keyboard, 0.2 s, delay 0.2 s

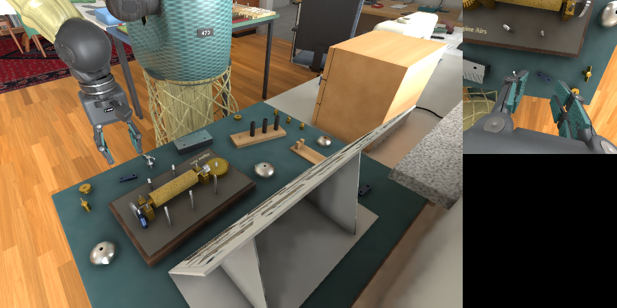R -260 370 452, -1 100 0, -83 0 -55, 53. Base. Camera 470, 0 65 76, 100 1 0

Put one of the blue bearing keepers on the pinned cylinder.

> a4 f23 w2 e3
